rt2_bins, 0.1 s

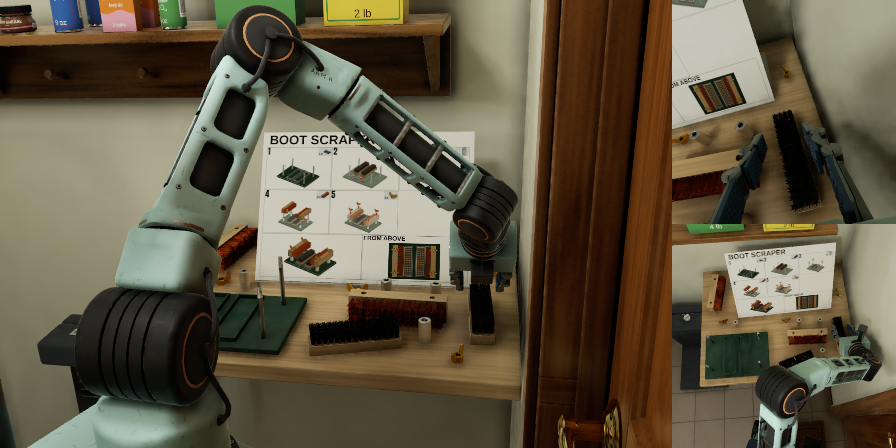R 645 -95 900, 66 28 -70, 38 -92 0, 53. Base. Camera -380 -496 1414, 78 52 -35, 54 -84 -5

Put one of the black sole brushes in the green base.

0 128 128 128 128 128 128 157 128 128 128
